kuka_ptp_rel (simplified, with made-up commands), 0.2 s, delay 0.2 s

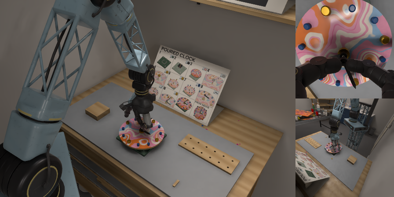R joints -35 33 1 120 -2 27 -57, 511 332 952, 0 0 -100, -9 100 0, 6, tips 0 -17 158, 30 99 175, 0 12 160, -30 94 176. Torso joints 582. Camera 164 -515 1778, 32 74 -59, 92 -39 2

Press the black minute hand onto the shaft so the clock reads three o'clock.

GRIP(0.0)
